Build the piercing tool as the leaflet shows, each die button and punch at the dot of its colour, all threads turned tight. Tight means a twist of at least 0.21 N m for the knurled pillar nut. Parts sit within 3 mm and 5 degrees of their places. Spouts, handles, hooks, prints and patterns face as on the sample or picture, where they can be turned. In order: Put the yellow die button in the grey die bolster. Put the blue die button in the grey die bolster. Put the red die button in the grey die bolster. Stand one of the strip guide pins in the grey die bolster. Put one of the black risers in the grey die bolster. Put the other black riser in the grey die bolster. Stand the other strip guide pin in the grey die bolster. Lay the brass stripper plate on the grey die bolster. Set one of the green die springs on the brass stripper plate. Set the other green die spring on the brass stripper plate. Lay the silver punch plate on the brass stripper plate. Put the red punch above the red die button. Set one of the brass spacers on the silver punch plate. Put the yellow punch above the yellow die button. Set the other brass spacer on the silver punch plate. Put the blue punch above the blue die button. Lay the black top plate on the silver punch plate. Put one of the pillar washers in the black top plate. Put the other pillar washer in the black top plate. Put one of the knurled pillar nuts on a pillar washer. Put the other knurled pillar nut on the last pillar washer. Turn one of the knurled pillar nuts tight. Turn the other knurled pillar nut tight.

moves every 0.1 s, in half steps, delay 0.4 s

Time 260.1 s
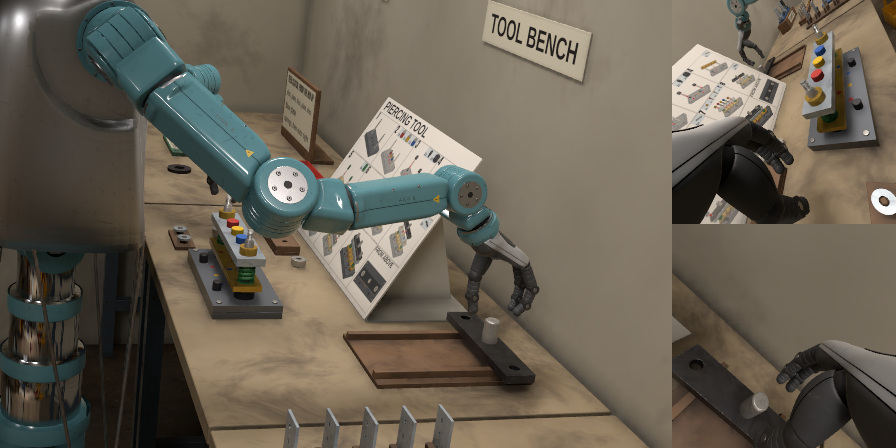C518 R586646633500600500596500528058t515510624i524583625m506583625e497602598 L468644737500600500417500556039t515480624i524426625m507426625e390598793

R501528506
R504550512
R505562513
R504562512
R502552508
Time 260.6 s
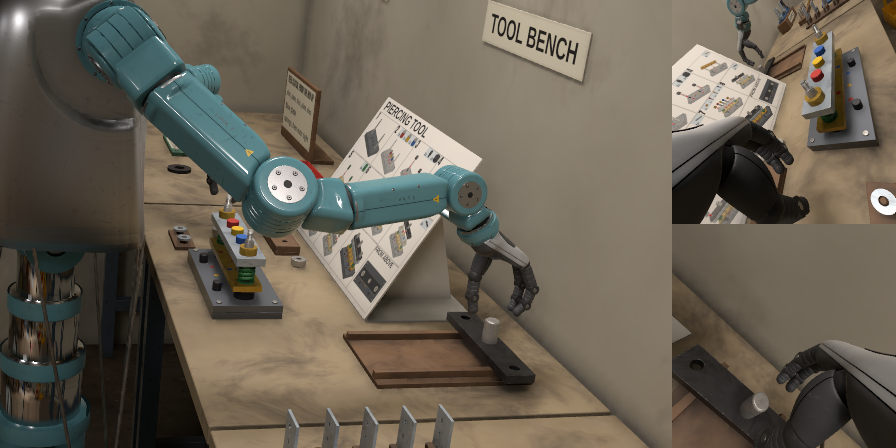C518 R586647633500600500596500528058t515510624i524583625m506583625e497602598 L468644737500600500417500556039t515480624i524426625m507426625e390598793

R501538502
R500520500
R500506500
hold
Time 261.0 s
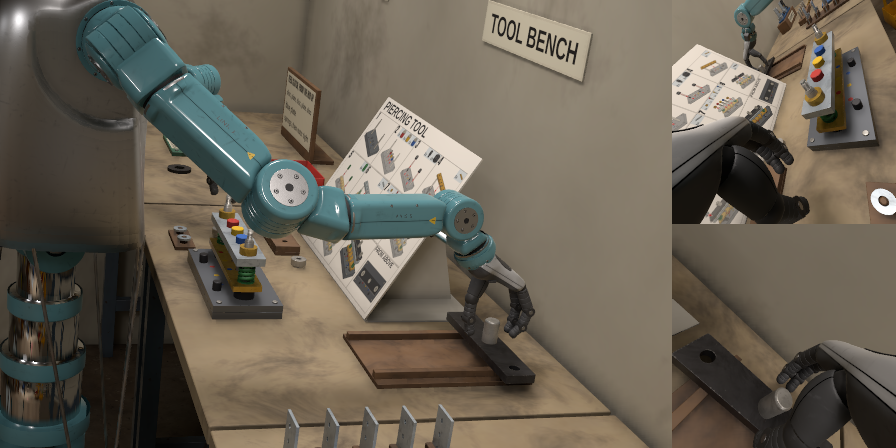C518 R587659636500600500596500528058t515510624i524583625m506583625e497604603 L468644737500600500417500556039t515480624i524426625m507426625e390598793

Rt500504500i500496500m500496500
Rt500505500i500495500m500495500
Rt500505500i500495500m500495500
Rt500504500i500495500m500495500
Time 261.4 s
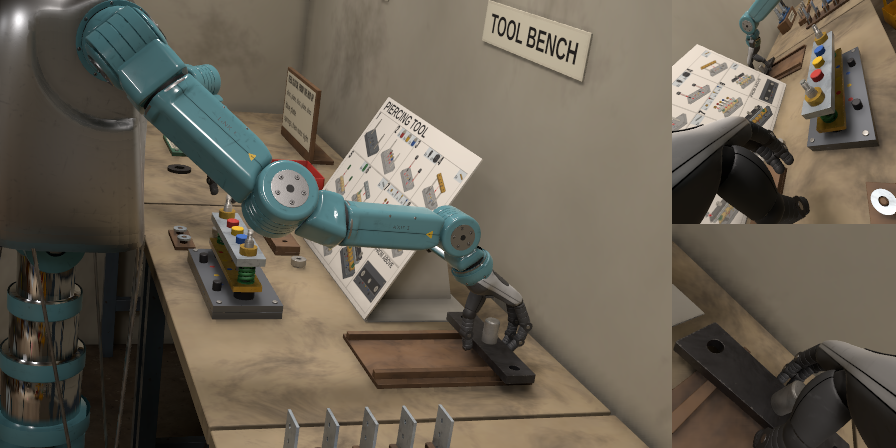C518 R587664636500600500596500528058t515510624i524583625m506583625e497605606 L468644737500600500417500556039t515480624i524426625m507426625e390598793

Rt500504500i500499500m500495500
Rt500501500i500499500m500499500
Rt501512498i499494499m500495498
Rt501521496i499489498m500491497
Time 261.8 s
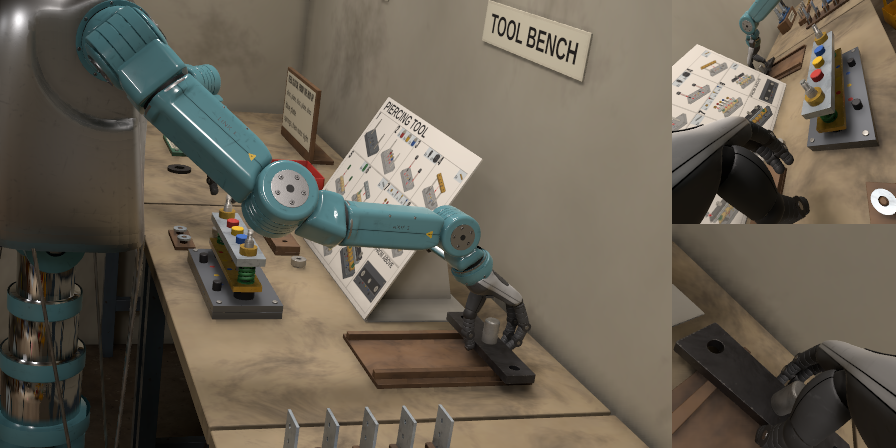C518 R587664636500600500596500528048t515515625i524578625m506578625e497605606 L468644737500600500417500556039t515480624i524426625m507426625e390598793

Rt502526494i499487498m500488497
hold
Rt502526494i499485498m500486497
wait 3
R500498500 L500498500
R500488500e500490504 L500490500e496494497
R500474500e498476508 L500474500e494484494
R501454502e498460508 L498460501e494472492
R502432504e498454505 L496450500e494464494
R501432502e498452505 L497450499e496462493
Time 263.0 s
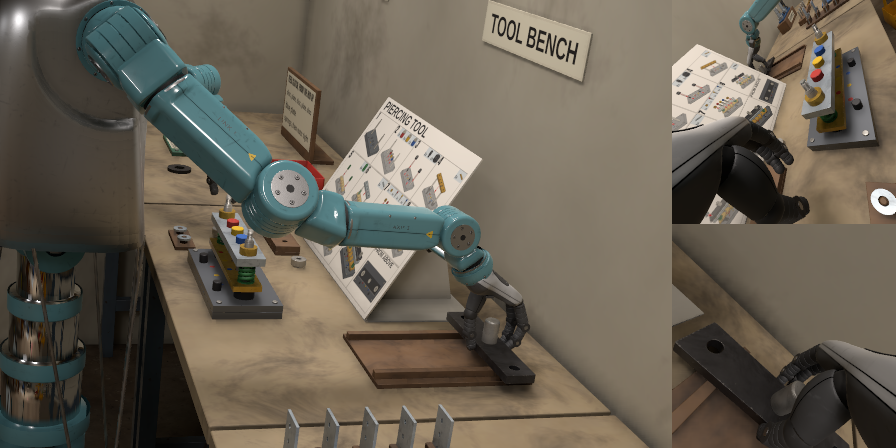C518 R587664636500600500596500528044t516517624i524576626m507576625e497605606 L468644737500600500417500556039t515480624i524426625m507426625e390598793

R501432502e499452503 L497456499e496462493
R500440500e499452503 L498460501e495462496
R503444501e500452504 L498460501e495462496
R500452500e499454507 L498462501e495464496
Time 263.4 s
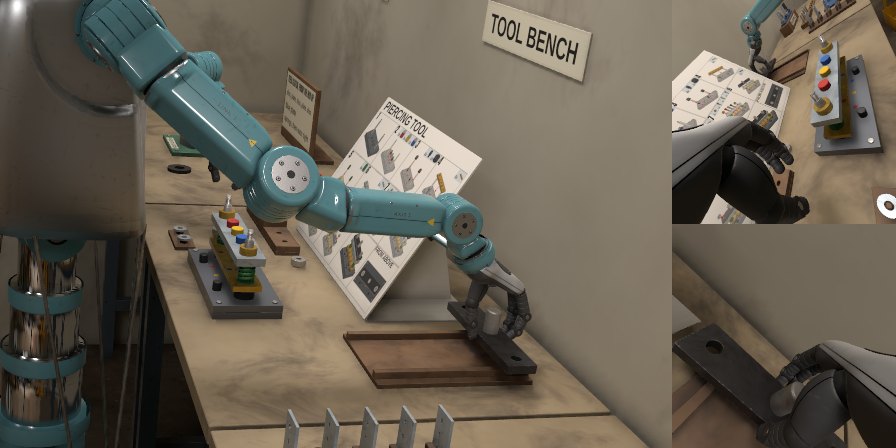C518 R587657636500600500596500528044t515517625i524576626m507576626e496598607 L468636737500600500417500556039t515480624i524426625m507426625e389592792

R501448502e499456507 L498460501e495464496
R498452501e499456507 L497462499e494464494
R498452501e499452507 L497462499e496464493
R498454501e500452509 L498462501e496464493
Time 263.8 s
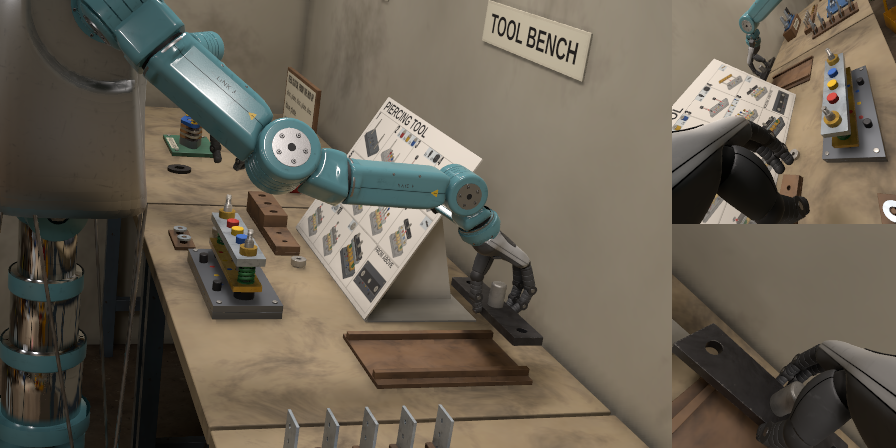C518 R587646636500600500596500528044t515517625i524576626m507576626e496588609 L468627737500600500417500556039t515480624i524426625m507426625e388584790

R500460500e502450512 L498470501e494466492
R498476501e503466514 L498484501e495482496
Re504490507
hold
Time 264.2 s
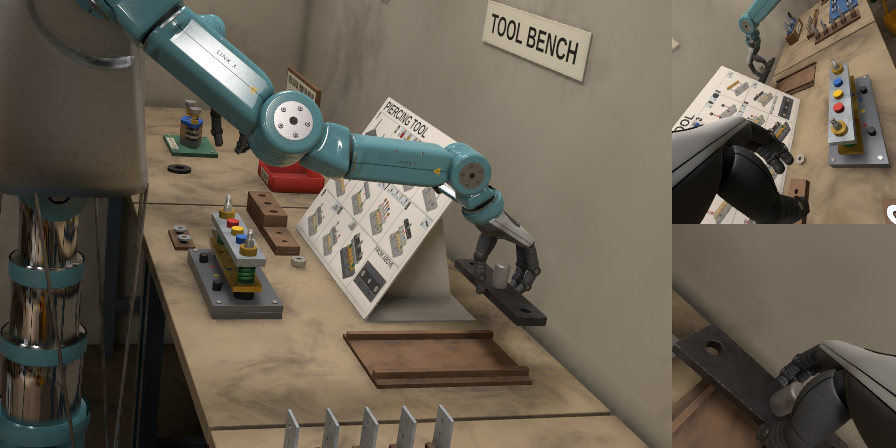C518 R587638636500600500596500528044t515517625i524576626m507576626e495579611 L468618737500600500417500556039t515480624i524426625m507426625e388576789

hold
hold
R498488496 L496502500500498500500
R490482485 L487516505500496500500
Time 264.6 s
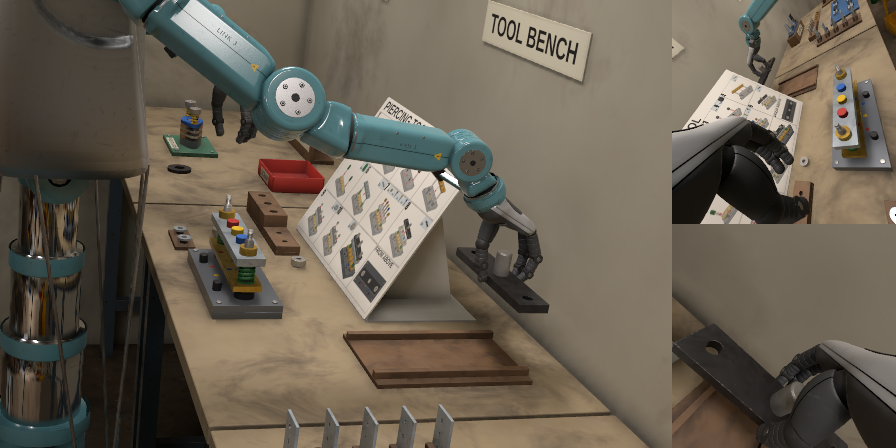C518 R587634636500600500596500528044t515517625i524576626m507576626e495572613 L468614737500600500417500556039t515480624i524426625m507426625e387572788

R478476471 L475532509499492498500
R460470458 L462552513499486498500
R442466454 L454566515500482500500
R421460463 L450576517500480500500
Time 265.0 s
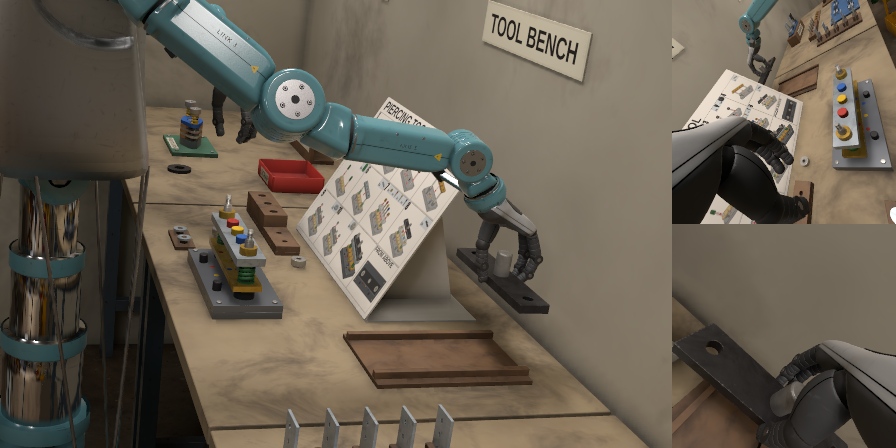C518 R587634636500600500596500528044t515517625i524576626m507576626e495572613 L468614737500600500417499555039t515480624i524426625m507426625e387572788

R405458475 L451580519500478500500
R395462490 L449584520500478500500
R393468503 L453584518499478498500
R393472516e430518449 L459578517501478497500
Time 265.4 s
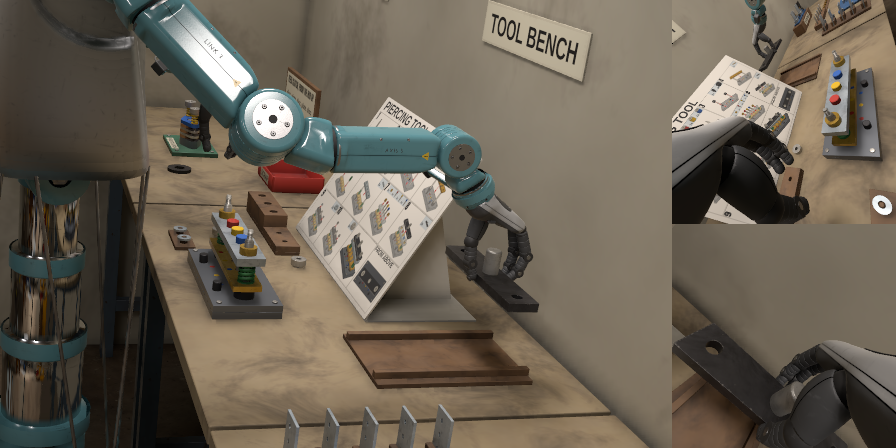C518 R579631627500600500596500528044t515517625i524576626m507576626e487580600 L462625740500600500412500547039t515480624i524426625m507426625e378573787

R393476525e434516460 L465570514502482499500
R395480533t503527493i498487497m499487495e437516475 L473554510500488500500
R398482538e441516486 L485536506
R400484546e445518495 L493520504
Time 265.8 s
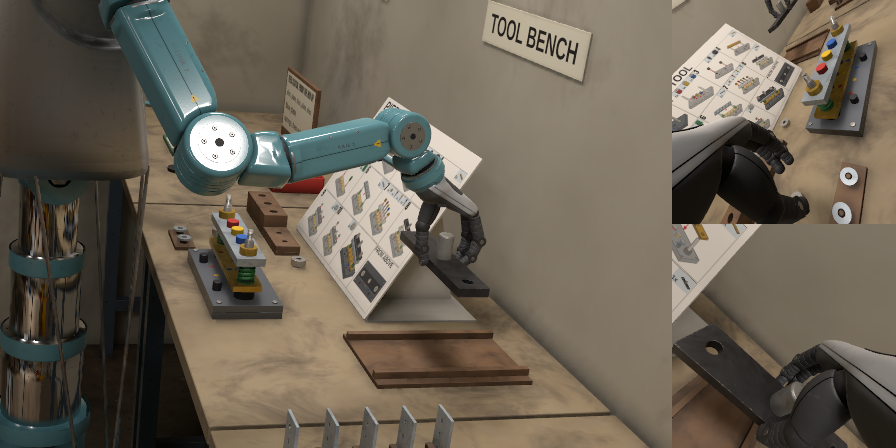C518 R558625624500600500596500528044t515517625i524576626m507576626e471586585 L451643743500600499405500532039t515480624i524426625m507426625e366576783

R402486550e449518502
R405488555e454520511 L498500501
R407490559e458522520
R409490564e461526530
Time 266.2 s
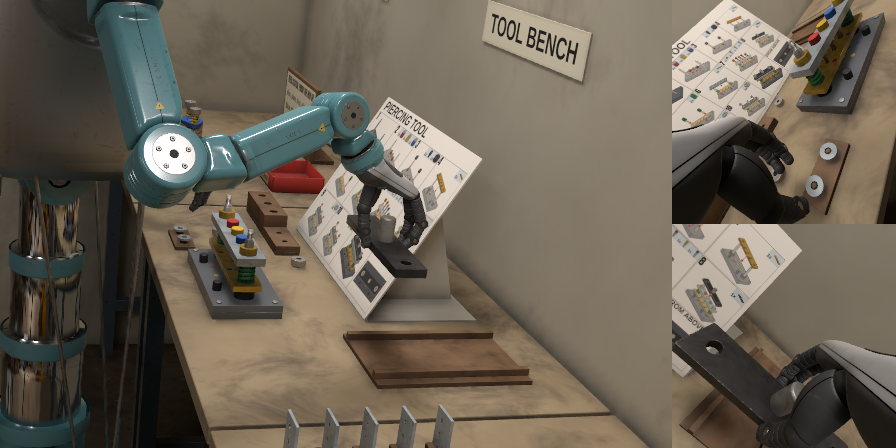C518 R536623630501600500596500528044t516517625i524576626m507576625e457590578 L446655745501600500403501523039t515480624i524426625m507426625e361580779

R412492569e463526538
R417494574e467526545
R420496576e469526553
R424498579e470526559
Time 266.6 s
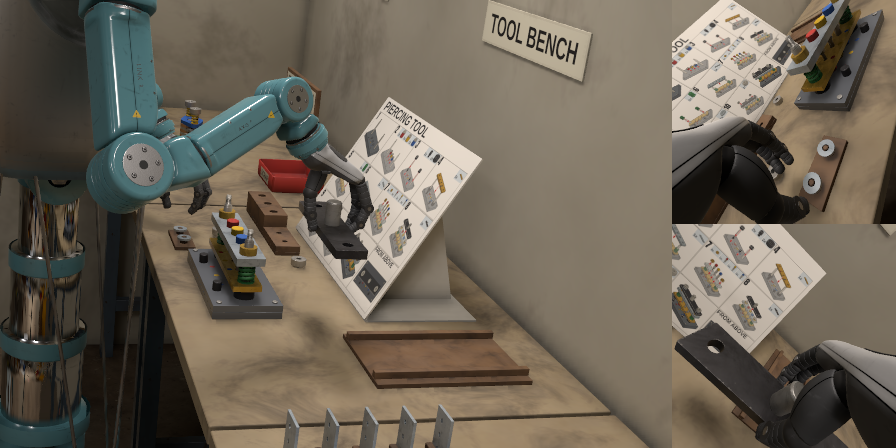C518 R515622640500600500596500528044t517517625i524576626m506576625e446595580 L446656746501600500403501523039t515480624i524426625m507426625e361580779

R430500582e472524567
R439502586e477522571
R447504587t500527493i499486497m499487496e494516566
R458504579e512512553
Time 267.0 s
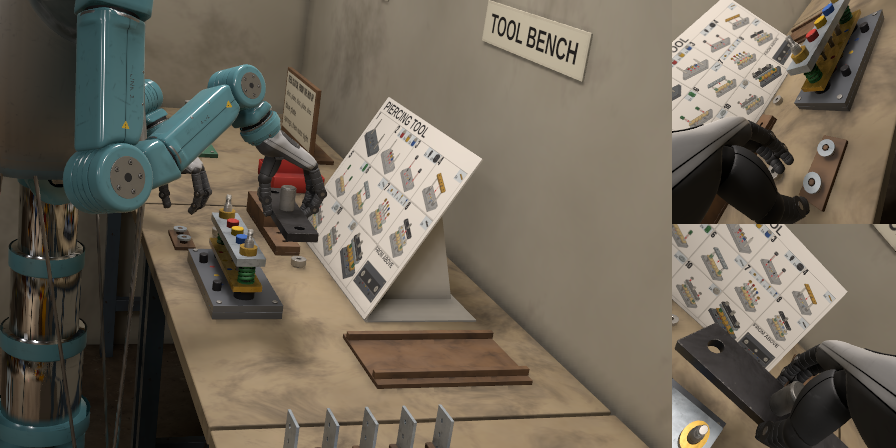C518 R497623655500600500596500528044t517517625i524576626m506576625e438600589 L446656746501600500403501523039t515480624i524426625m507426625e361580779

R470504563e513508545
R483506541
R490510524
R496504509
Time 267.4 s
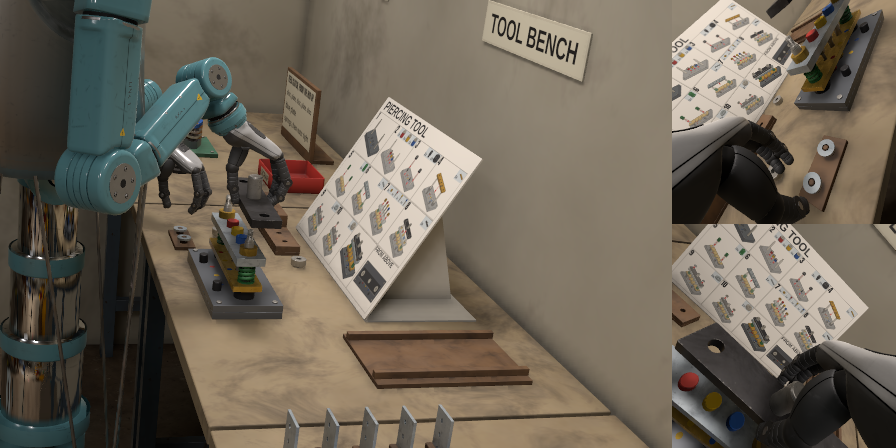C518 R484625673500600500596500528044t517517625i524576626m506576625e433604603 L446656746501600500403501523039t515480624i524426625m507426625e361580779

hold
hold
R500500500500498500500e508500494 L502514495
R501510502e518500486 L502528490
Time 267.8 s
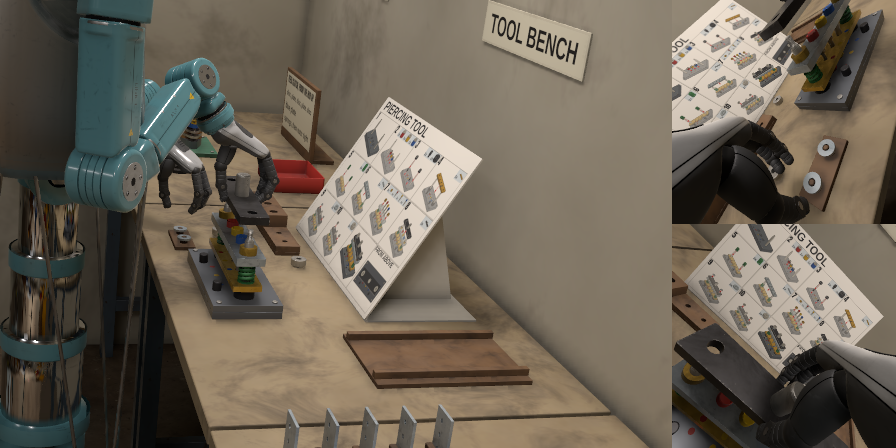C518 R479628683500600500596500528044t516517624i524576626m506576625e434605610 L446656746501600500403501523039t515480624i524426625m507426625e361580779

R502516499e523498483 L504536486
R502518499e515498485 L503536489t500496500i500502500m500503500
R500518500e504498491 L502532492t500494500i500504500m500505500
R498514501e499500494 L500524496m500505500
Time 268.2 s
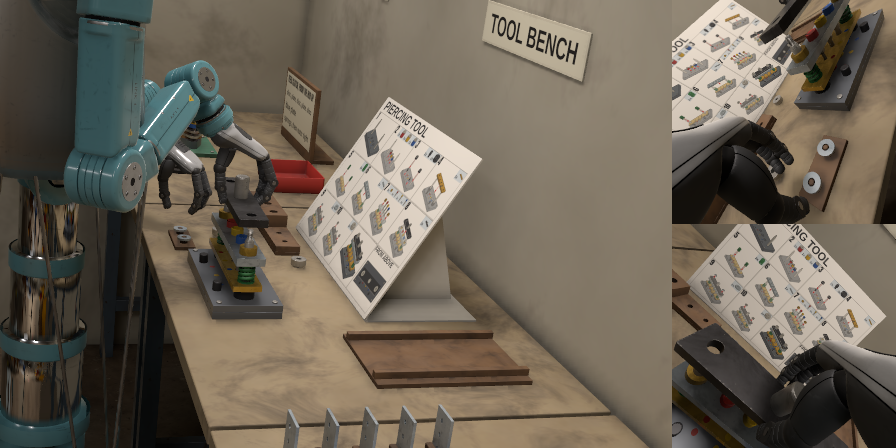C518 R479629683500600500596500529044t516517624i524576626m506576625e434605610 L446657745501600500403501523039t515480624i524426625m507426625e361580778

R498512501 L500514500t500495500i500504500m500505500
R500510500 Lt500496500i500504500m500505500
R500508500 Lt500496500m500505500
R500506500 Lt500496500i500504500m500505500
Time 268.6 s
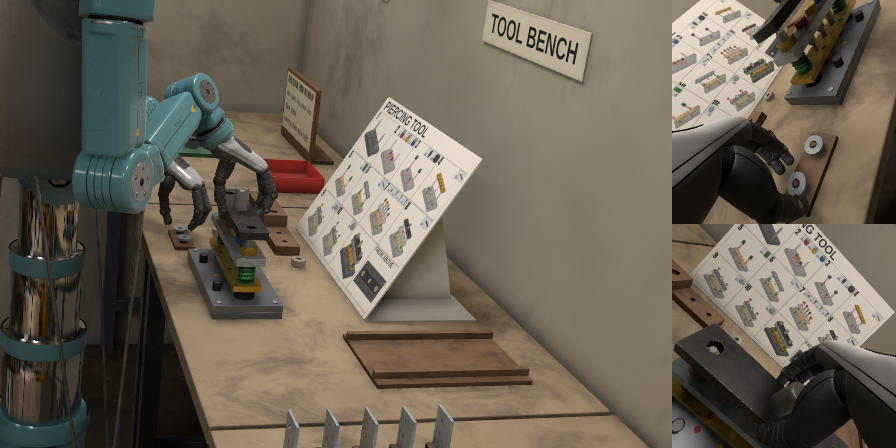C518 R479635683500600500596500529044t515517624i524576626m506576625e437605607 L447664743501600500403501523034t515477624i524428625m507429625e363585775

R500502500 Lt500501500m500500499
Li500504501
Li500504500m500499499
Li500505500
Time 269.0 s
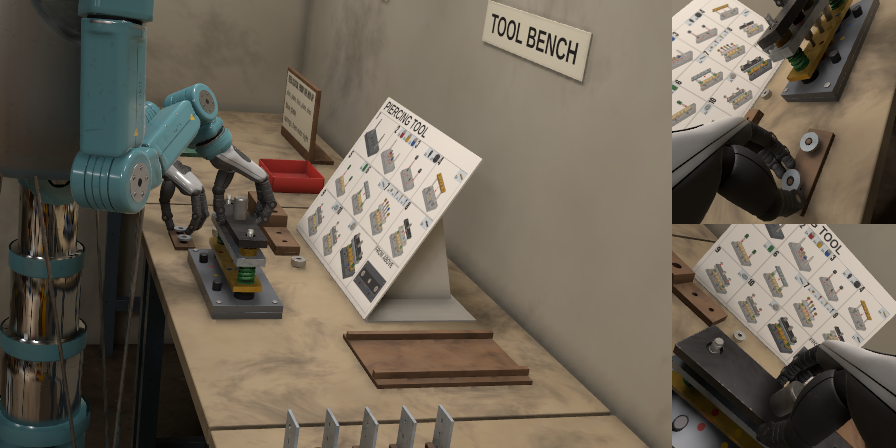C518 R479639683500600500596500529044t515517624i524576625m506576625e436605606 L447666743501600500403501523024t515472625i524433625m507434626e363585774

Lt501495499i500501499
Lt501491498i499502499m500502499
R499504498t500521496i500490498m500491497
Rt500507499i500497499m500497499 Li499503499m500503499
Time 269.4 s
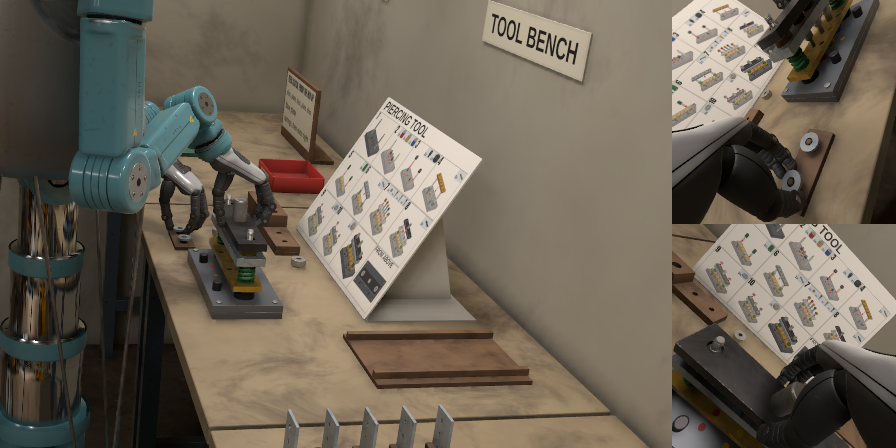C518 R479640683500600500596500529044t515517624i524576625m506576625e436605606 L447666743501600500403501523024t515474625i524436626m507434625e363585774

Rt500499500i500501500m500501500 Lt500493498i500504499
Rt500499500i500501500m500501500 Lt500492498m500504499
R500502500t500498500i500502500m500502500
Rt500498500i500502500m500502500 Li499504499
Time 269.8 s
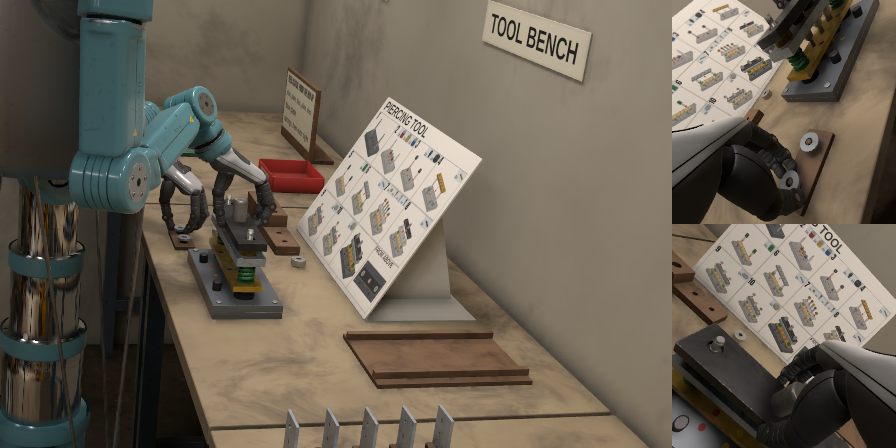C518 R479640683500600500596499529044t515516624i524576625m506576625e436605606 L447666743501600500403501523021t515471624i524437625m507434625e363585774

Rt500494500i500505500m500505500
Ri500505500m500505500
R500500500499500498500t500497500i500503500
hold
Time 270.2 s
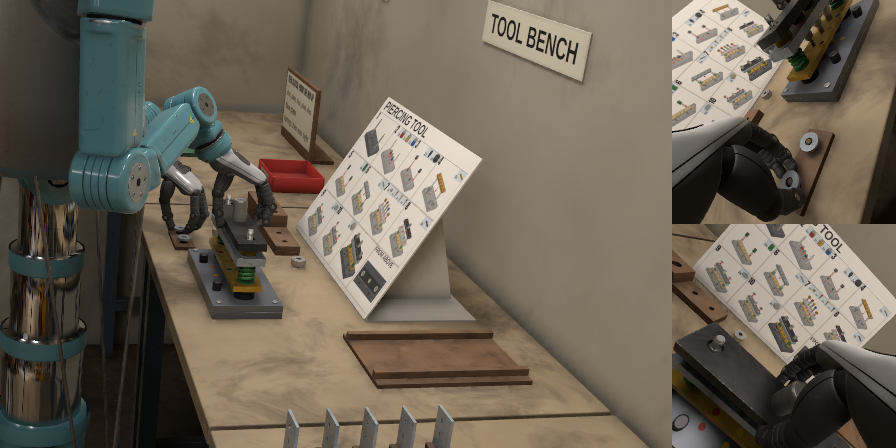C518 R479640683500600500596500529050t515514625i524578625m506578625e436605606 L447666743501600500403501523020t515471624i524437625m507435625e363585774

R498500501500500500500t500501500
hold
R500494500 L500498500
R502474499 L500490500
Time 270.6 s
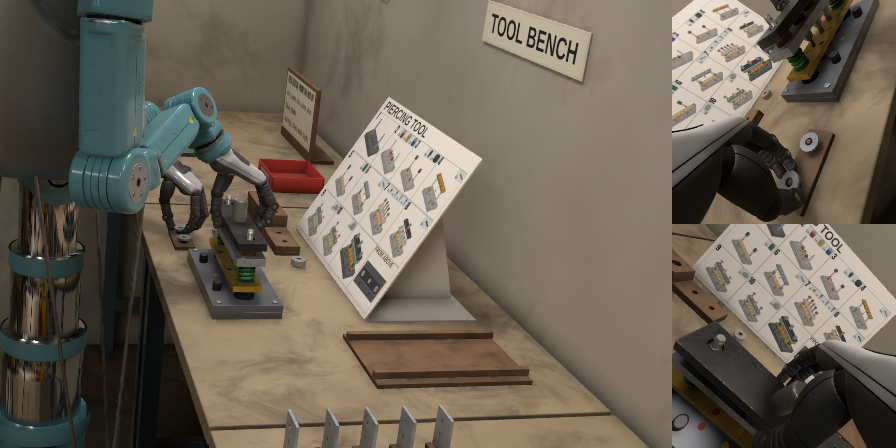C518 R479640683501600500596499529059t515509625i524583625m506583625e436605606 L447666743501600500403501523020t515471624i524437625m507435625e363585774

R502452499 L501482497
R500430500 L504470491501502502500
R504418498500498500500t500503500i500497500m500497500e521502523 L512458480501504502500
R530436475500494500500t500505500i500495500m500495500 L522442468500508500500
R558464451500488500500i500495500 L529428457500512500500
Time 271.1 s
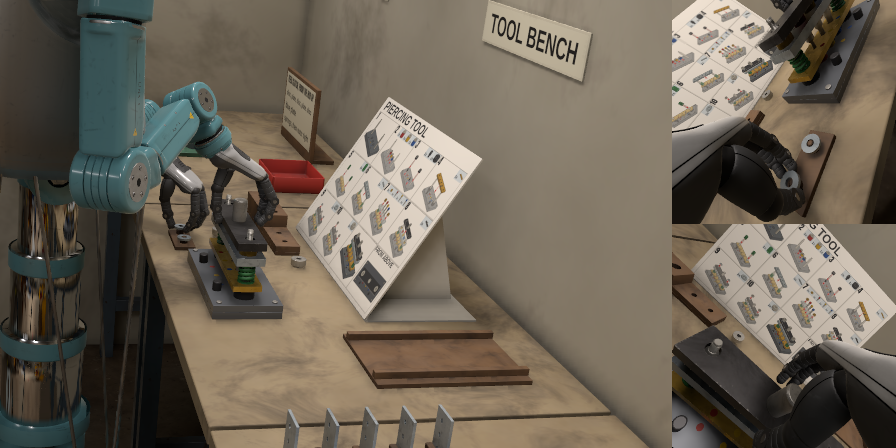C518 R479637683501600500596499529058t515510625i524583625m506583625e436605606 L447665743501600500403501523020t515471624i524437625m507435625e363585774

R575484436500482500500t500504500i500496500m500496500 L534420448500514500500
R577494432500480500500t500503500i500499500m500499500 L537420442500514500500
R578504434500480500500t500501500i500499500m500498500 L539426441500514500500
R576510435500480500500t500502500i500498500 L540432438500514500500
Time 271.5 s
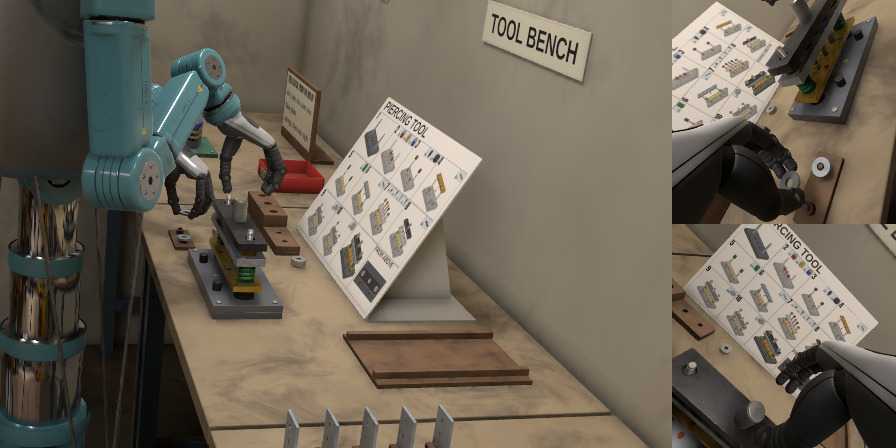C518 R483623680501600500595499532052t515513625i524579625m506580625e440605609 L450654738500600500404500528020t515471624i524437625m507435625e365584776

R576514435500480500500t500508499i499495500m500496499 L543438432498514501500
R576516435500480500500t500501500i499500500m501500500 L547446427498514501500
R576520435500480500500i500502500 L549468426500512500500
R575520436500480500500 L548490432500510500500
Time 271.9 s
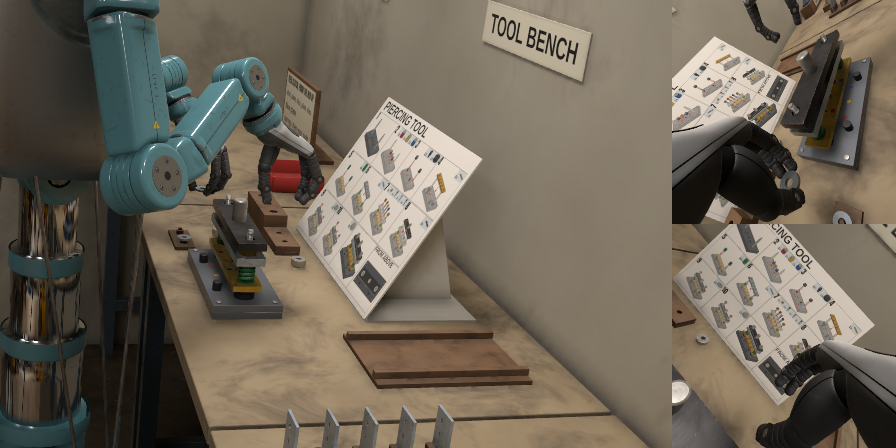C518 R500622666501600500589500546046t516516625i524577625m506577625e450600593 L458638726500600500407500537020t515471624i524437625m507435625e374586776

R569518438500482500500 L533510451
R564516446500486500500 L515520474499502498500
R548510459500492500500 L504516491
R531506472
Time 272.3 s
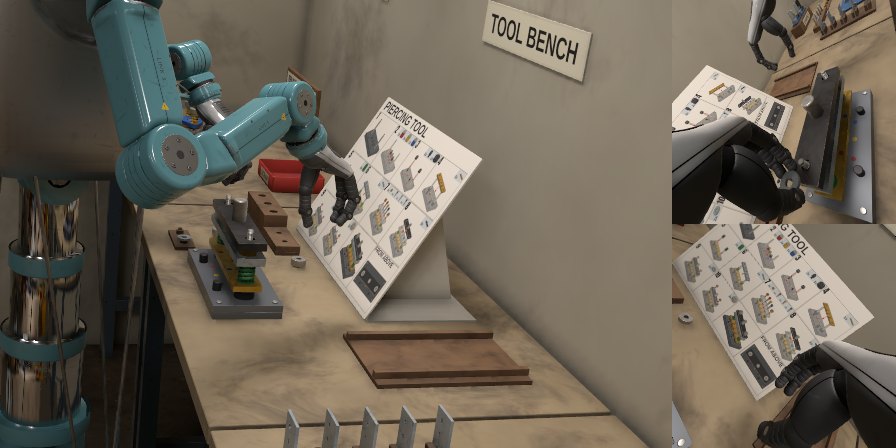C518 R517626652500600500581500559043t515518624i523576625m507577625e457590579 L469629711500600500411500546020t515471624i524437625m507435625e390591769

R516504487
R504502495500500500500 L500500500
hold
hold
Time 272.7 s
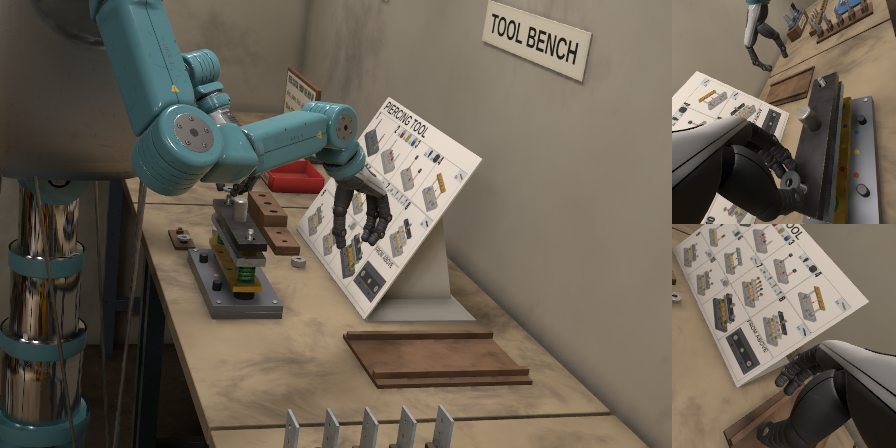C518 R529628642500600500575500566044t515518625i524577625m507577625e463582572 L472632706500600500412500548020t515471624i524437625m507435625e396593763

Lm499505498
hold
L500502500
L497504499
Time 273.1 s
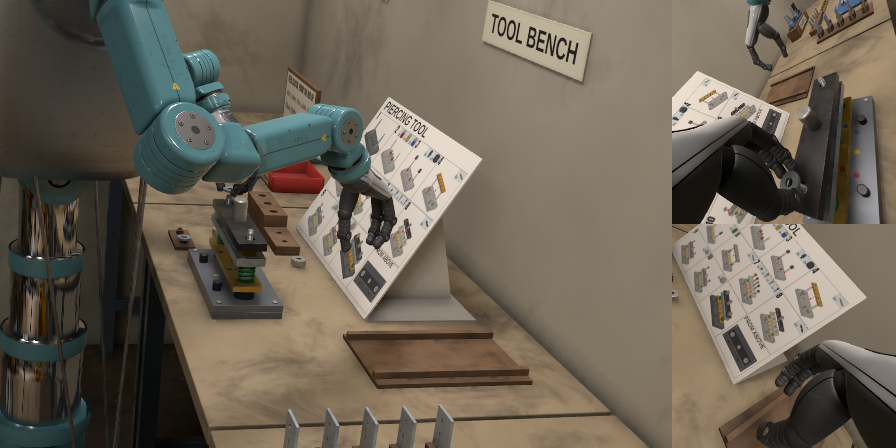C518 R530629641500600500575500566044t515518625i524577625m507577625e464581571 L472632706500600500412501548020t515471624i524437625m507435625e395593763

L497508499
L497508499
L500508500
L500508500
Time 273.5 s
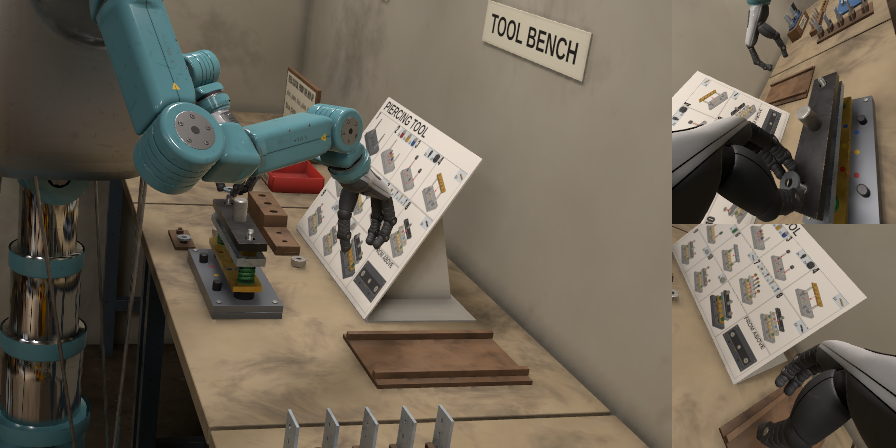C518 R530629641500600500575500566044t515518625i524577625m507577625e464581571 L472632706500600500412501548019t515471624i524438625m506435624e395593763

L500510500
L500510500
L500510500
L500510500
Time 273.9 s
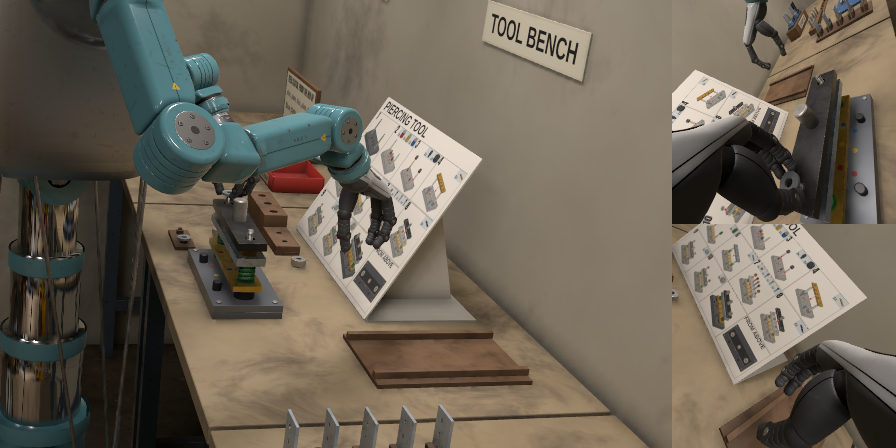C518 R530629641500600500575500566044t515518625i524577625m507577625e464582571 L472634705500600500412501548019t515471624i524438625m506435624e395594763

L500508500
hold
hold
Lt500496499i500502499m500502499
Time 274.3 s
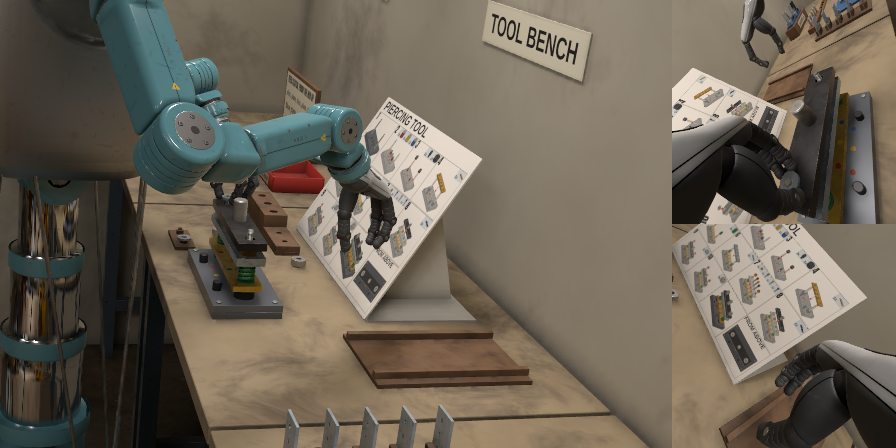C518 R530629641500600500575500566044t515518625i524577625m507577625e464582571 L472636705500600500412501548019t515471624i524438625m506435624e394594763

Lt500501500i500501500m500501500
L500500500i500499500m500499500
Lt500502500i500498500m500498500
Lt500502500i500497500m500497500
Lt500503500i500497500m500497500
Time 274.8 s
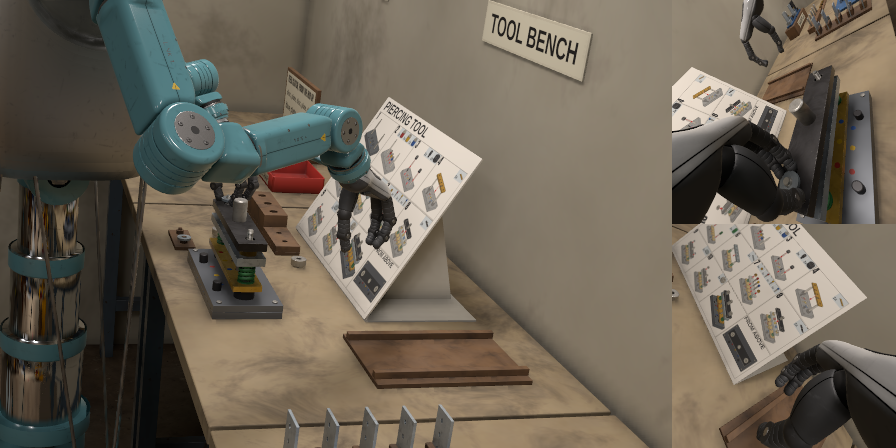C518 R530629641500600500575500566044t515518625i524577625m507577625e464582571 L472636705500600500412501548019t515471624i524438625m506435624e394594763

Lt500504500i500497500
Lt500504500
Lt500504500
hold
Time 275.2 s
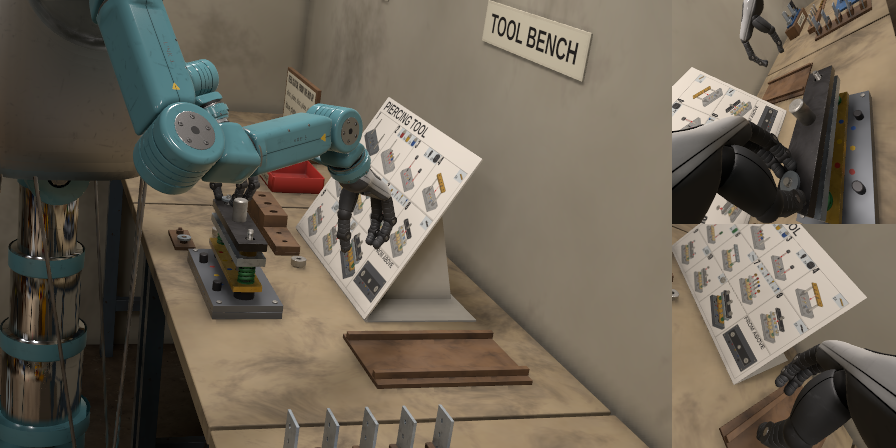C518 R530629641500600500575500566044t515518625i524577625m507577625e464582571 L472636705500600500412500548024t515473624i524436625m506433625e394594762

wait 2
L500494500t501499500
L500488500
L500480500t500499500i500497500
L500476500m500499500
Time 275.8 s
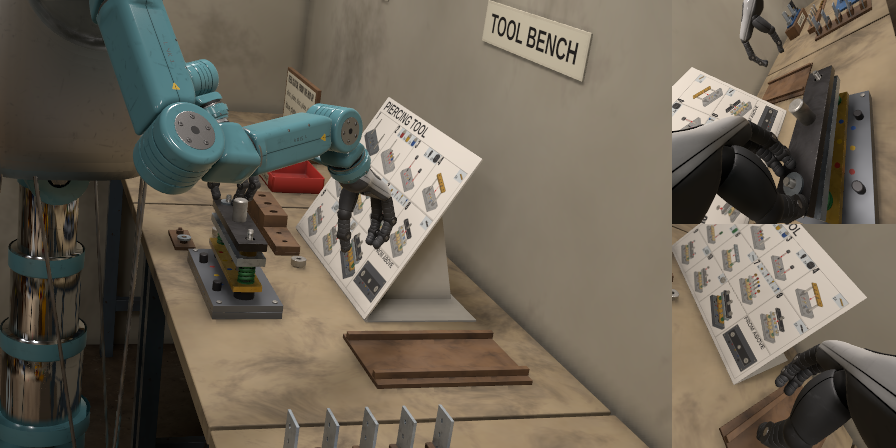C518 R530629641500600500575500566044t515518625i524577625m507577625e464582571 L472636705500600500412501548031t515478624i524433625m506431625e394594763

L495472507500504500500t500503500i500494500m500496500
L486472521500512500500
L477478537500520500500
L468488551500530500500
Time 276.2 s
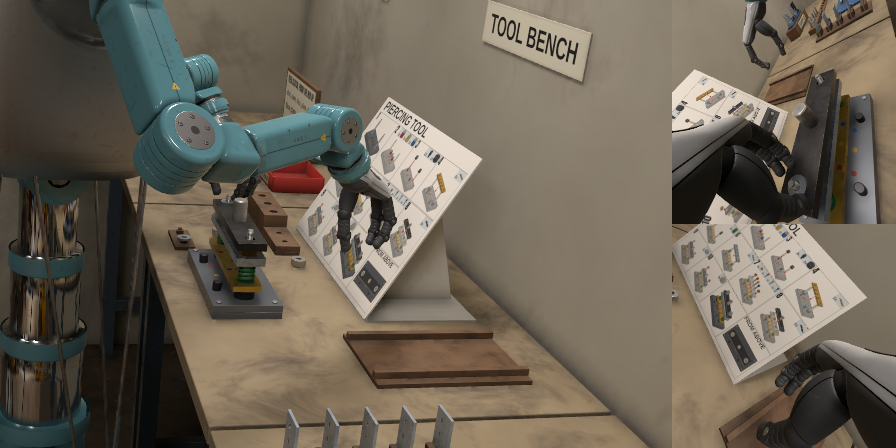C518 R530629641500600500575500566044t515518625i524577625m507577625e464582571 L472633705501600500412501548031t515477624i524431625m506430625e395594763

L462504556501536502500
L462520556501538502500
L465536553500538500500
L470546550500538500500
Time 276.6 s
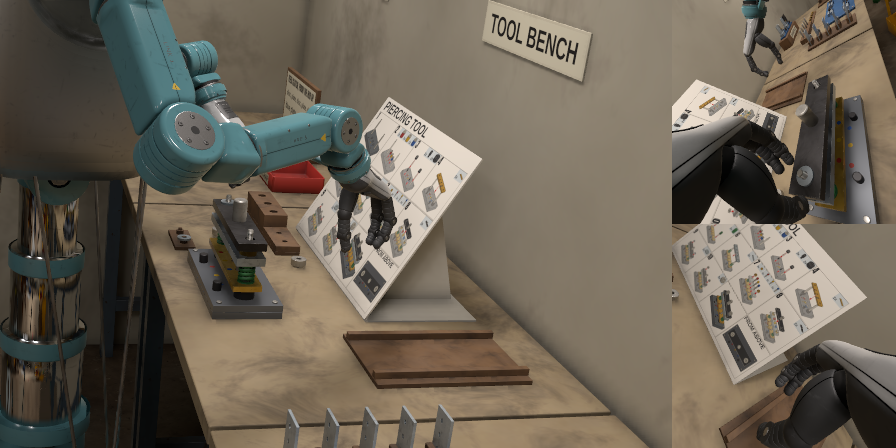C518 R530629641500600500575500566044t515518625i524577625m507577625e464581571 L468628711501600500418501557038t515480624i524426625m506427625e393590769

L473556544500538500500
L476562535500538500500
L479564529500538500500
L482564525500536500500
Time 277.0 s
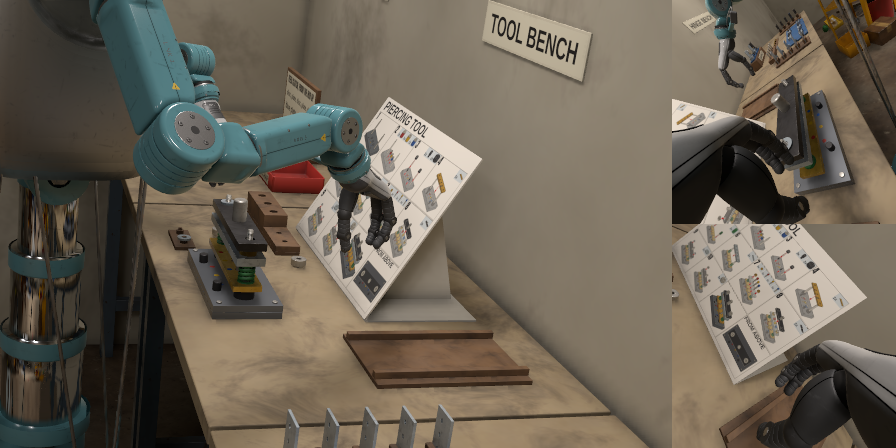C518 R530629641500600500575500566044t515518625i524577625m507577625e464581571 L460633723501600500437500578039t515480624i524426625m506427625e387581780

L486560521500528500500
L490550515501518502500
L493532508501510502500
L497514504
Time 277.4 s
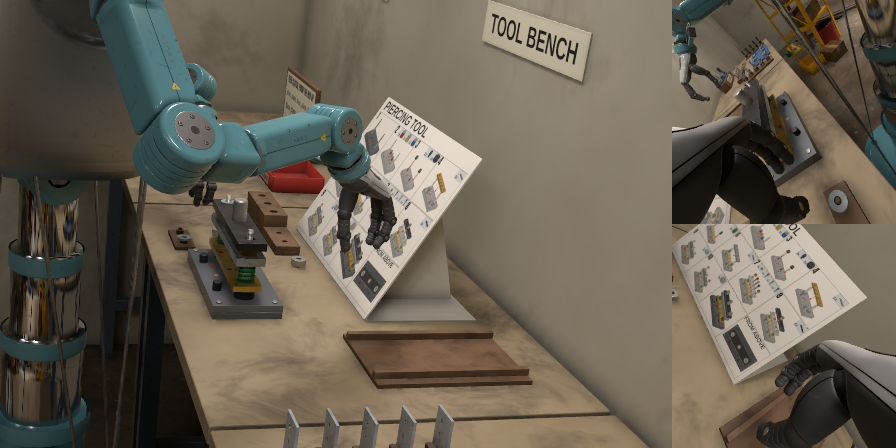C518 R530629641500600500575500566044t515518625i524577625m507577625e464582571 L455646730500600500461500592039t515480624i524426625m506427625e386578783

hold
hold
hold
hold
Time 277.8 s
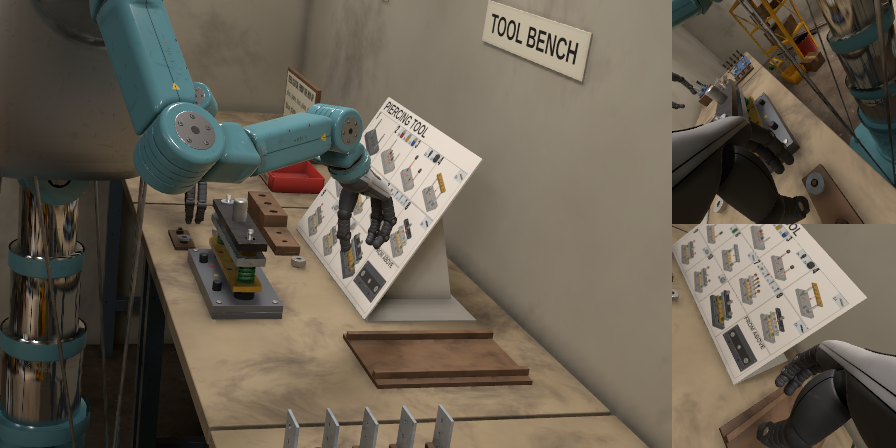C518 R530629641500600500575500566044t515518625i524577625m507577625e464582571 L453655733500600500472500596039t515480624i524426625m506427625e388581781

L495514496
L492528493
L490536490
L490538490t500498500i500502500m500502500
L492534493t500496500i500504500m500504500
L496526497502500499500t500496501
